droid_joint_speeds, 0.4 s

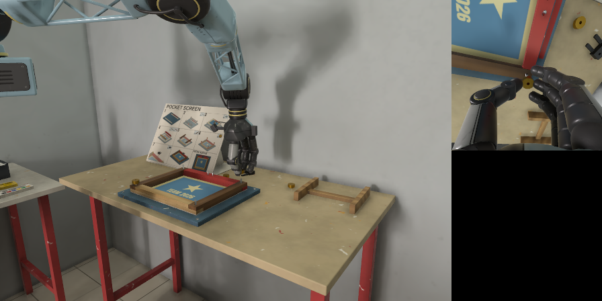R joints 46 85 62 98 89 -57 -161, 746 -39 97, 7 4 -100, 85 53 8, 19, tips 0 -20 174, 30 16 176, 0 23 178, -30 16 176. Torso joints 789. Camera 169 -948 433, 48 84 -25, 86 -50 -2

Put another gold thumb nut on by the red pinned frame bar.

[-0.01, 0.03, -0.02, -0.02, -0.02, 0.02, 0.00, 0.97, 0.000, 0.000, 0.000, 0.000, 0.000, 0.000, 0.000, 0.000, 0.000, 0.000, 0.000, 0.000, 0.000]
